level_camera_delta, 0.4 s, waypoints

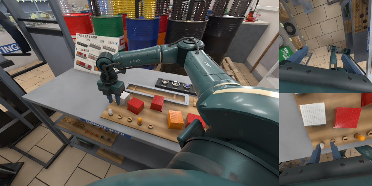R -124 384 387, 1 100 1, 94 0 -35, 32. L -515 122 -33, 1 100 1, 77 -1 64, 110. Base. Head -40 40. Camera 478, 0 65 76, 100 0 0

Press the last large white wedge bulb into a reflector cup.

R472524485500500500500 L501499500 B500500500 E500500
